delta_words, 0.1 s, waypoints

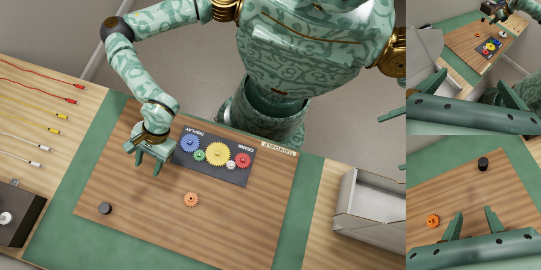R -144 844 233, -25 87 -42, -87 -1 50, 48. L 454 686 251, -76 63 -15, -22 -4 97, 110. Base. Camera 1739, 1 93 36, 100 -1 0

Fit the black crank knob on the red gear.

R left 25 near 20 tipnear 1 cw 1 tipleft 1 L right 0 B500501500
